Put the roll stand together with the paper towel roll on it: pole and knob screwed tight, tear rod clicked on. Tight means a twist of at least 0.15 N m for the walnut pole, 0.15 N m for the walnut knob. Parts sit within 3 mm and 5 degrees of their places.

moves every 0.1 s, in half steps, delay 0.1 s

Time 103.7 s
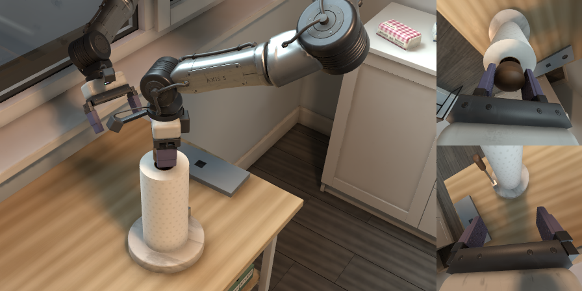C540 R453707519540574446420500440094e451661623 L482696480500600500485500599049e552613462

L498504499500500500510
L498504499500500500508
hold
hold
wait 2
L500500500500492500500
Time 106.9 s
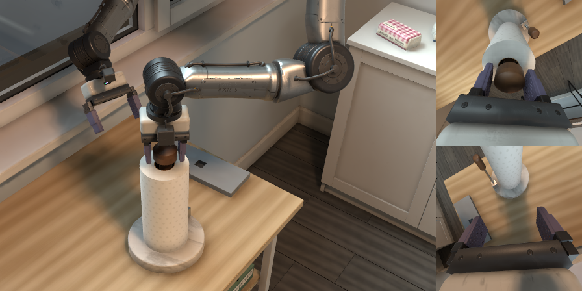C540 R453707519540574446420500440094e451661623 L481697480500600500594500534057e559654505

L500500500500382500500
L502502501498382499500e470524568
L502502501498382499500
L500500500500382500500
L497500501500390500500e458514564
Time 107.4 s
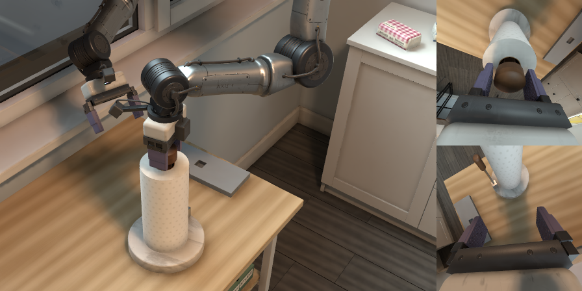C540 R453707519540574446420500440094e451661623 L482697480500600500517500599057e550660523

L499500502500428500500
L500500500498472499500
L501498498498496499500
L498500499500500500486
hold
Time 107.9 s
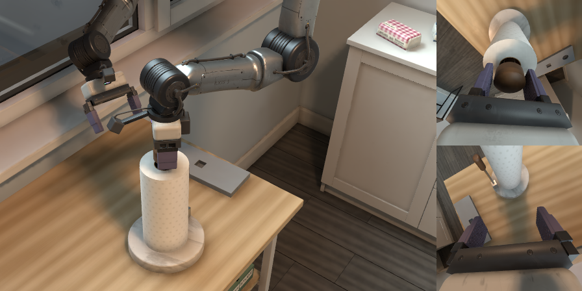C540 R453707519540574446420500440094e451661623 L482697480500600500485500599057e547661528

hold
hold
hold
hold
L500498500500508500493
L498498499498548499504
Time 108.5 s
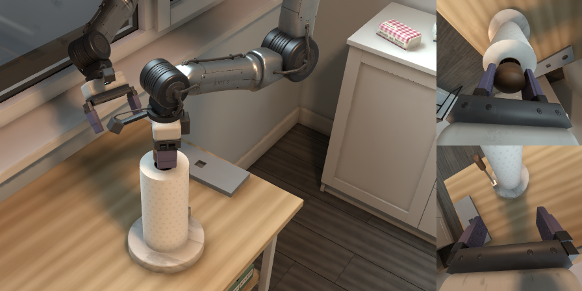C540 R453707519540574446420500440094e451661623 L481697480500600500485500599049e547661528

L498498499498590499500e537488445
L499498497500614500500
L498498499500618500500
L498498499500618500500e535478429
L498498499499618502500
